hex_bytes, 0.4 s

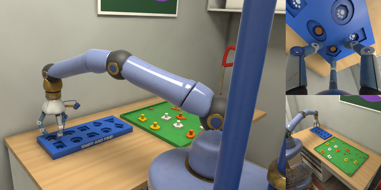R -342 497 933, -1 100 -1, -37 -2 -93, 60, tips 0 -38 146, 33 19 146, -32 19 146. Base. Camera 553, 2 32 95, 100 -5 0

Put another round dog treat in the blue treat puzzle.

8087EC7E88228058029728008208007E27ED7FA81A7ED800800800800
